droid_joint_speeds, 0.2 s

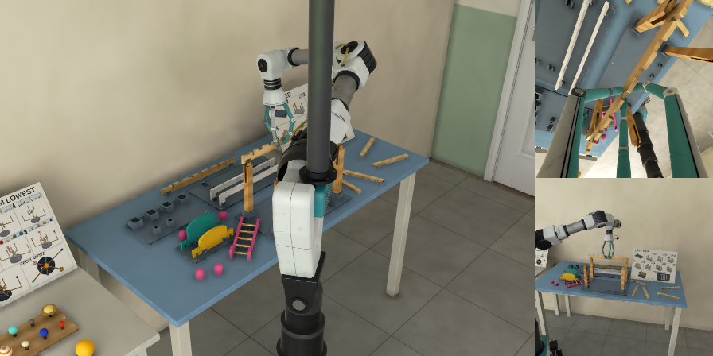R joints 33 116 -58 79 -64 81 -4, 236 -706 242, -14 7 -99, -86 48 15, 16, tips 0 -6 197, 15 9 200, -16 9 200. Torso joints 378. Base. Camera -216 1224 1296, 21 -83 -52, -97 -25 0

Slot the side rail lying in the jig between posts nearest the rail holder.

[0.00, -0.02, -0.04, -0.01, 0.00, -0.04, -0.01, 1.00, 0.000, 0.000, 0.000, 0.000, 0.000, 0.000, 0.000, 0.000, 0.000, 0.000, 0.000, 0.000, 0.00]
